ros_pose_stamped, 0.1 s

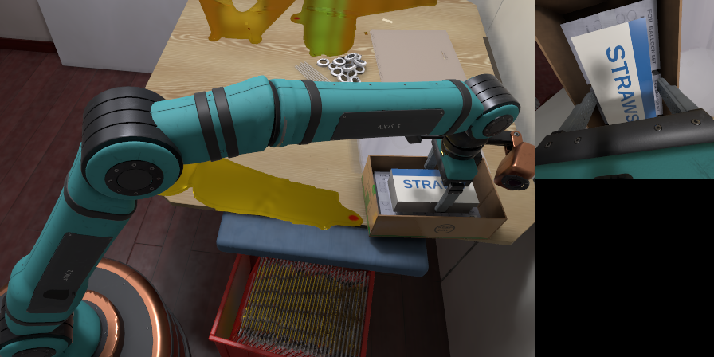R 884 -342 837, 1 1 -100, 63 78 1, 98. Camera 320 -512 1508, 35 48 -81, 80 -60 -1
pose: {position: {x: 0.8844, y: -0.3416, z: 0.8374}, orientation: {x: 0.332, y: 0.943, z: 0.005, w: 0.002}}
gripper: {position: 0.0984}

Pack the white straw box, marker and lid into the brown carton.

pose: {position: {x: 0.8833, y: -0.3409, z: 0.8643}, orientation: {x: 0.332, y: 0.943, z: 0.002, w: 0.003}}
gripper: {position: 0.1014}
